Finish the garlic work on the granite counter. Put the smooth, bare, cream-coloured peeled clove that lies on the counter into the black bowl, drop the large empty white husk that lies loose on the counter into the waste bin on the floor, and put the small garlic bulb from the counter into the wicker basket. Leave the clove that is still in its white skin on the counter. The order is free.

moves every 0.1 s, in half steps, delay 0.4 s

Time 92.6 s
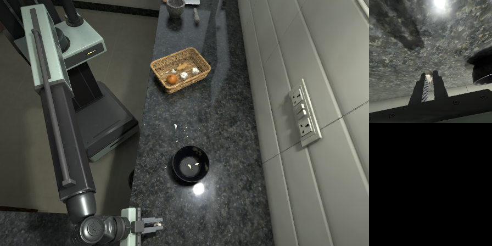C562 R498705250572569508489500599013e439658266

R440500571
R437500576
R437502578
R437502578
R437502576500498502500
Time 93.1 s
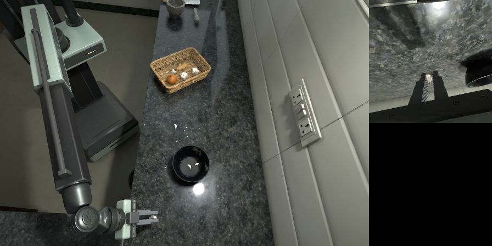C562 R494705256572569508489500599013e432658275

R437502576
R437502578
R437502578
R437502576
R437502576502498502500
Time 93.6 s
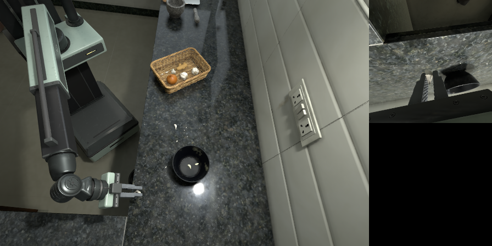C562 R475705280572569507489501599013e416658297

R439502579
R439502579
R440502575
R451502562
R466502544
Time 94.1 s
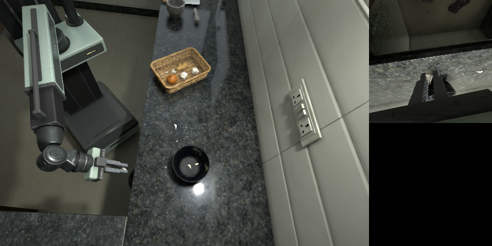C562 R458705301571570508489501599013e401658319

R483502522
R495500505
R500500500
hold
hold
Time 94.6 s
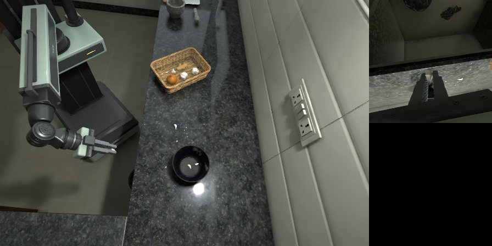C562 R445706320571570508488500599013e389658338

R500504500
R500510500
R500516500e500514500
R500522500e500520500
R500528500e500528500
R500534500e500534500
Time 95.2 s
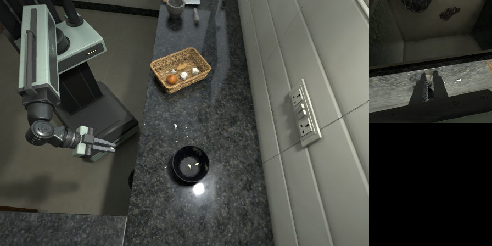C562 R444706321571570509488500599013e388659338

R500540500e502538500
R500546500e504542501
R500552500e506544501
R500556500e506544501
R500556500e506544501
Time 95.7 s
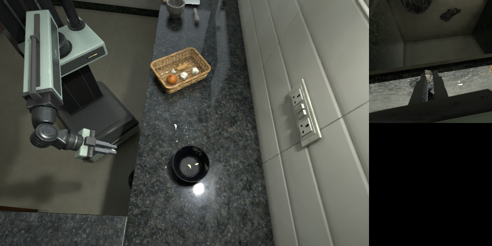C562 R444712321571570509488500599013e388666338

R500552500e504542501
R500548500501500496500e500542500
R500550500e500542500
R500550500e500542500
R500548500e500544500
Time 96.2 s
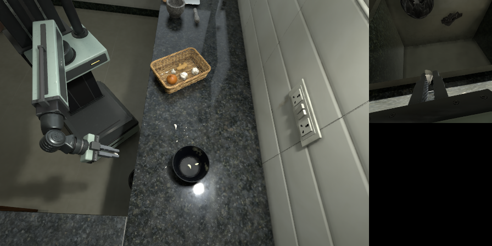C562 R444725321569572508488500599013e389678338

R500548500e500542500
R500550500e500542500
R500550500e500544500
R500550500e500544500
R500550500e500544500
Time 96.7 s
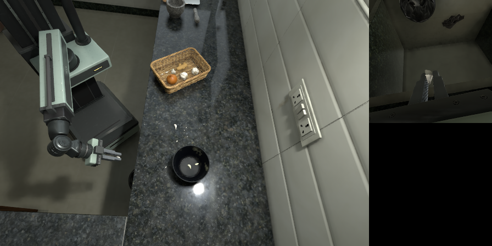C562 R444737321569572508488500599013e389690338

R500548500e500544500
R500548500e500544500
R498550500e500542500
R498550500e500544500
R500550500e502544500
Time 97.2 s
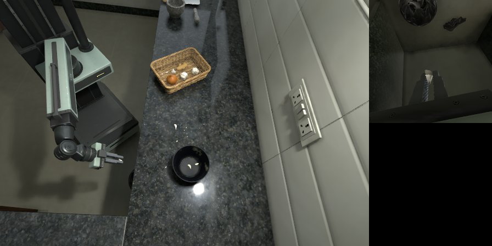C562 R444750321569572508488500599013e389703338

R500550500e502544500
R500550500e502544500
R500550500e502544500
R500550500e502542500
R500548500e500542500
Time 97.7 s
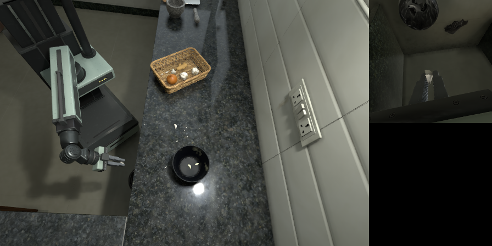C562 R444764321569572508488500599013e389715338

R500550500e500542500
R500548500e500544500
R500548500e500544500
R500548500e500542500
R500550500e500542500
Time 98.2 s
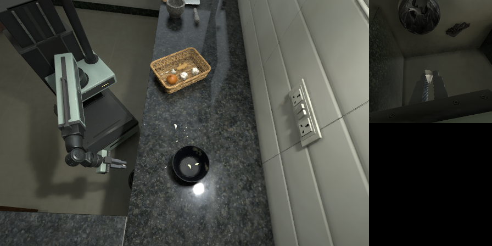C562 R444776321569572508488500599013e389728338

R500548500e500542500
R500548500e500544500
R500550500e502544500
R500548500e500542500
R500542500e498544500
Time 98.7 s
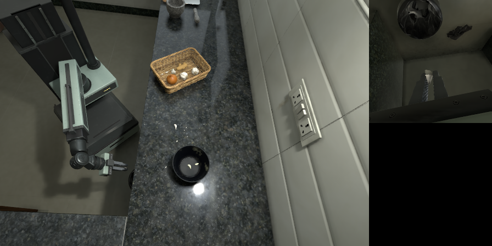C562 R444787321569572508488500599013e389740338

R500536500e494542499
R500528500e496532499
R498520500e498520500
R498512500e500512500
R500506500e500506500
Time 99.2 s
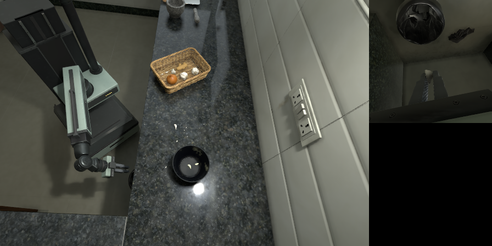C562 R444801321570571508488500599013e389753338

hold
hold
hold
R500504500
R500512500e500512500
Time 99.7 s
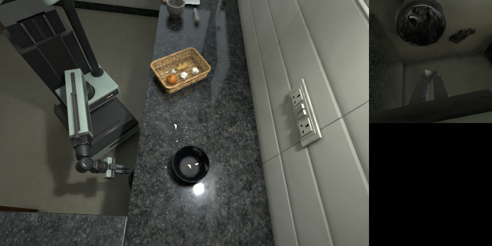C562 R444806321570570509488500599013e388758338

R500524500e500524500
R500536500e500536500
R500546500e502542500
R500554500e506544501
R500556500e506544501
R500554498e504544501
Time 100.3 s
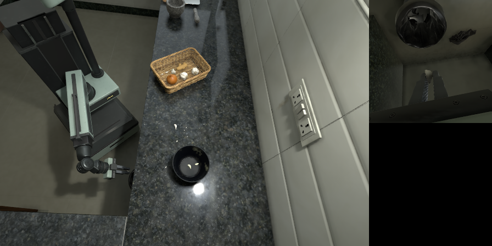C562 R444809321570570509488500599013e388761338

R500548500e502542500
R500546500e500542502
R500550500e500542500
R500550500e502542500
R500550500e500542502
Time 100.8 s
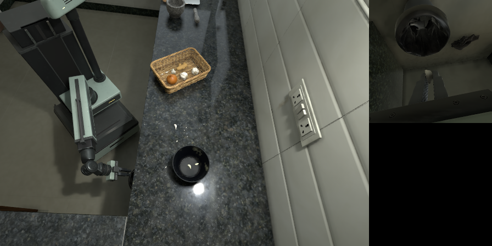C562 R444823321569572508488500599013e389773338

R500550500e500542500
R500550500e500542500
R500550500e500544500
R500548500e500542500
R500546500e500544502
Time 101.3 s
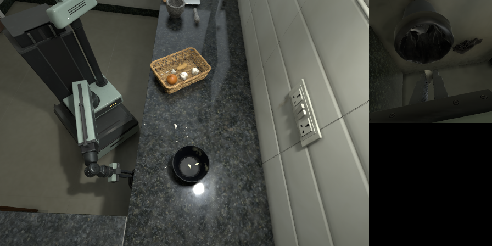C562 R444835321569572508488500599013e389786338

R500542500e496544501
R500532500e494538501
R500520500e496524501
hold
hold
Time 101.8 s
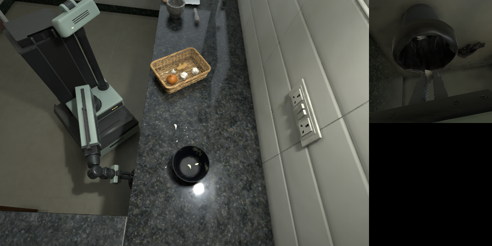C562 R444848321570571508488500599013e389798338

R520498499
R547498498
R569500499
R581498501
R564498502
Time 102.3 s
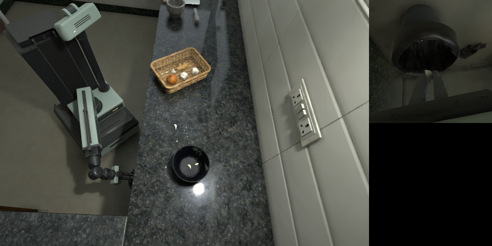C562 R445851321571570509488500599013e388804338

R538498503
R516496502
R504498501
hold
hold
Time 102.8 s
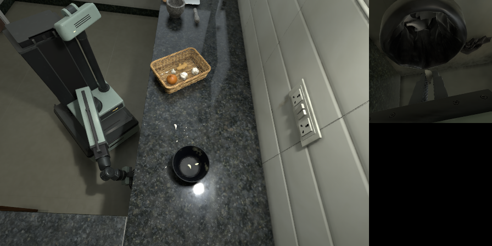C562 R461851320570571509488500599013e403804336

R500498500500500500540
R500500500500500500540
R500500500500500500540
R500500500500500500540
R500500500500500500528
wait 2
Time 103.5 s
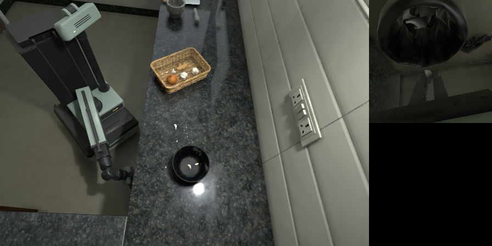C562 R463851320570570509488500599027e404804336

hold
hold
hold
hold
hold
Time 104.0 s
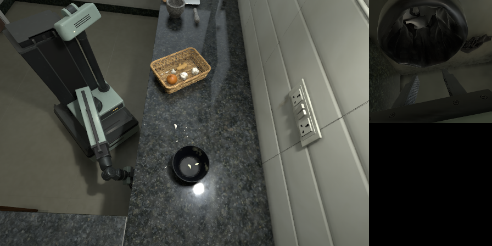C562 R463851320570570509488500599054e404804336

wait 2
R490498499
R470500498
R448500499
R430500499
R429500501
R443500501
R466502501
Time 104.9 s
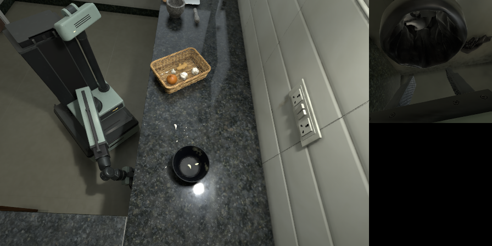C562 R460851320571570508488500599070e402804337

R486502500
hold
R500500500
hold
hold
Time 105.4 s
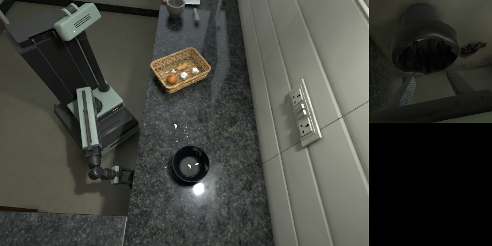C562 R444851321571570508488500599070e388804338

hold
hold
hold
hold
hold
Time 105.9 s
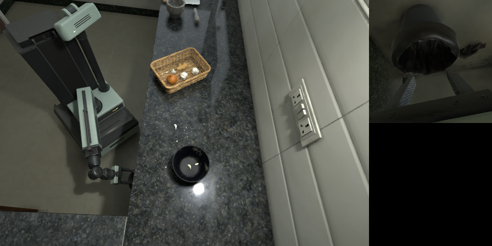C562 R444851321571570509488500599070e388804338

hold
hold
hold
hold
hold
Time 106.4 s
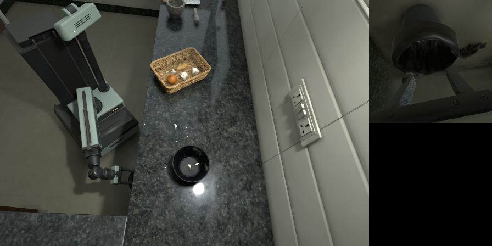C562 R444851321571570509488500599070e388804338

done
